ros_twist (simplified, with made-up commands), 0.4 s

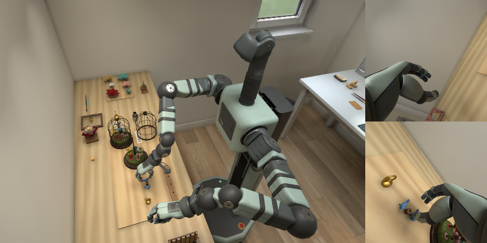R 530 21 78, 0 -1 -100, 100 1 0, 32, tips 12 17 105, 20 62 105, 5 61 105, -8 34 55. L 531 330 303, 42 2 -91, -88 27 -40, 32, tips 12 -17 104, 20 -62 105, 6 -62 105, -8 -33 55. Base. Camera 579 655 1113, -24 -66 -71, -95 30 4

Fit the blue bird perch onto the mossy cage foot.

right_twist: {linear: {x: -0.006, y: -0.001, z: -0.022}, angular: {x: 0.00, y: 0.00, z: 0.00}}
right_gripper: {position: 0.032}
right_thumb: {thumb_x: 0.000, thumb_y: 0.000, thumb_z: 0.000}
right_index: {index_x: 0.000, index_y: 0.000, index_z: 0.000}
right_middle: {middle_x: 0.000, middle_y: 0.000, middle_z: 0.000}
right_ring: {ring_x: 0.000, ring_y: 0.000, ring_z: 0.000}
left_twist: {linear: {x: 0.000, y: 0.000, z: 0.000}, angular: {x: 0.00, y: 0.00, z: 0.00}}
left_gripper: {position: 0.032}
left_thumb: {thumb_x: 0.000, thumb_y: 0.000, thumb_z: 0.000}
left_index: {index_x: 0.000, index_y: 0.000, index_z: 0.000}
left_middle: {middle_x: 0.000, middle_y: 0.000, middle_z: 0.000}
left_ring: {ring_x: 0.000, ring_y: 0.000, ring_z: 0.000}
cmd_vel: {linear: {x: 0.000, y: 0.000}, angular: {z: 0.000}}
